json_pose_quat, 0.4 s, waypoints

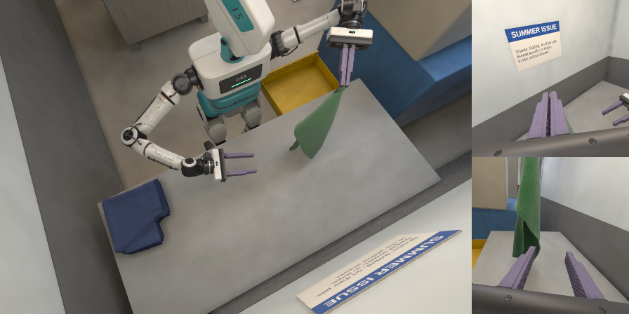R 486 -119 1116, 31 93 -21, 95 -32 0, 59. L 468 205 1443, 80 -52 -31, -54 -84 1, 3. Base. Camera 770 -307 2154, -31 13 -94, 44 90 -2
{"right": {"position": [0.486, -0.119, 1.116], "rotation": [0.368, -0.632, -0.452, -0.510], "gripper": 0.059}, "left": {"position": [0.468, 0.205, 1.443], "rotation": [0.170, 0.777, -0.227, 0.562], "gripper": 0.003}, "base": [0.000, 0.000, 0.000]}

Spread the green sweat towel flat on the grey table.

{"right": {"position": [0.481, -0.096, 1.117], "rotation": [0.344, -0.652, -0.422, -0.527]}, "left": {"position": [0.484, 0.233, 1.443], "rotation": [0.108, 0.802, -0.122, 0.575], "gripper": 0.000}}
